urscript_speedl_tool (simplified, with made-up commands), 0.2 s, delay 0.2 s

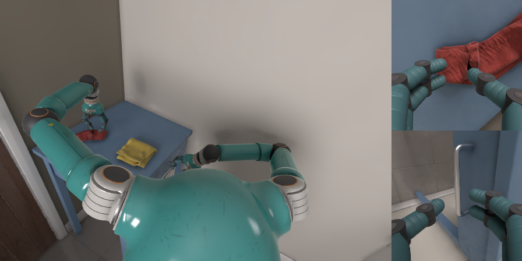R 35 749 651, -51 82 26, -73 -57 37, 30, tips 0 -24 146, 12 23 146, -12 23 147. L -386 662 789, 0 100 0, -100 0 -4, 25, tips 0 22 146, 12 -20 147, -12 -21 147. Base. Camera 1530, 10 60 79, 99 -16 0

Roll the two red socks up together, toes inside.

right: speedl(in_tool([0.000, 0.000, 0.000, 0.00, 0.00, 0.00]), a=5)
right: rq_move(194)
right: set_thumb([0.000, 0.000, 0.000])
right: set_index([0.000, 0.000, 0.000])
right: set_middle([0.000, 0.000, 0.000])
left: speedl(in_tool([0.002, -0.030, -0.022, -0.46, 0.01, 0.01]), a=5)
left: rq_move(203)
left: set_thumb([0.000, 0.000, 0.000])
left: set_index([0.000, 0.000, 0.000])
left: set_middle([0.000, 0.000, 0.000])
set_base([0.000, 0.000, 0.00])
